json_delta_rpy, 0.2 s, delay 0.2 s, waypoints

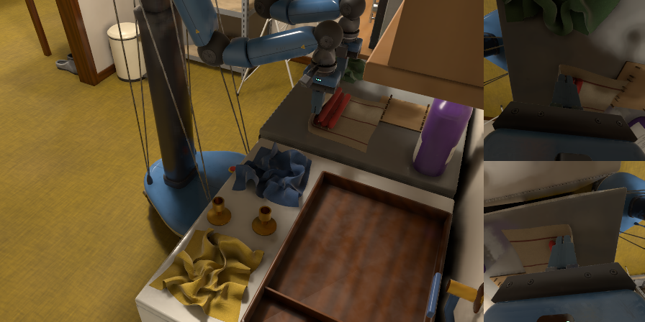R 514 -134 936, 0 0 -100, -100 1 0, 2. L 514 112 928, 0 0 -100, 100 -1 0, 2. Base. Camera 757 -1108 1610, -33 66 -67, 89 45 0

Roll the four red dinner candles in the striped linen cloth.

{"right": {"position": {"x": 15.2, "y": 0.9, "z": -6.0}, "rotation": {"roll": -0.1, "pitch": -0.5, "yaw": 0.1}, "grip": 0.03}, "left": {"position": {"x": 13.4, "y": 0.0, "z": -4.0}, "rotation": {"roll": -0.3, "pitch": -0.1, "yaw": -0.1}, "grip": 0.03}, "base": {"forward": 0.0, "left": 0.1, "turn_left": 0.0}}
